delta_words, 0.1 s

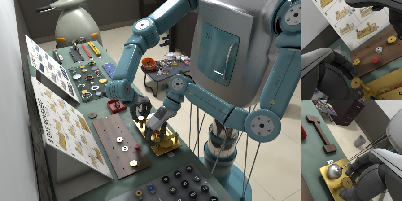R -67 633 758, 1 100 0, 65 0 76, 29, tips 15 24 124, 24 68 125, 7 68 125. L -4 633 631, 0 100 1, 76 -1 65, 30, tips 15 -24 124, 24 -69 125, 6 -69 125. Base. Camera 717, -2 59 81, 100 4 0

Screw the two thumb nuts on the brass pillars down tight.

R down 1 ccw 18t500500500i500499500m500499500 L right 1 down 1 ccw 17 open 1i500500500m500500500
